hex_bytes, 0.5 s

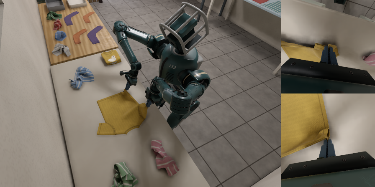R -94 974 862, -34 93 -16, -43 0 90, 2. L 61 933 674, -28 95 -13, 44 0 -90, 3. Base. Camera 1879, 1 77 64, 100 -1 0

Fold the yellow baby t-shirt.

74C80C7E780D842806FF4800800800800800800FB6800800800
